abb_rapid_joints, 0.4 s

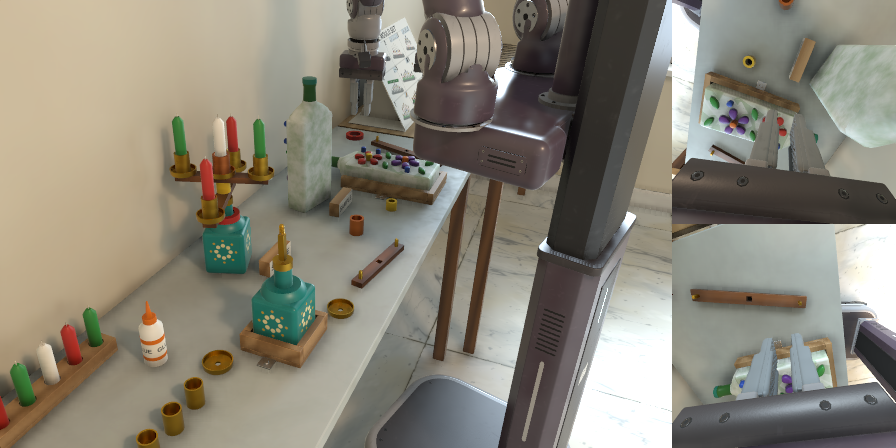R joints 26 26 32 103 1 19 -127, 374 -340 181, 1 0 -100, -98 -17 -1, 19. L joints -35 30 20 97 0 32 -30, 390 -40 230, 1 0 -100, 90 43 0, 17. Torso joints 809. Base. Camera -341 1036 659, 52 -70 -49, -80 -60 2
T_ROB_R: MoveAbsJ [25.9,26.1,32.0,102.8,0.9,18.6,-126.7], vmax, fine, tool0;
T_ROB_R: g_MoveTo 19.0;
T_ROB_L: MoveAbsJ [-34.7,30.1,20.2,97.5,0.1,31.8,-30.0], vmax, fine, tool0;
T_ROB_L: g_MoveTo 17.0;
Set_torso [809.2];
Set_base [0.0,0.0,0.0];

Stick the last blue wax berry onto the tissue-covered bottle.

T_ROB_R: g_MoveTo 18.5;
T_ROB_L: MoveAbsJ [-34.8,30.0,20.3,97.7,0.1,31.6,-29.9], vmax, fine, tool0;
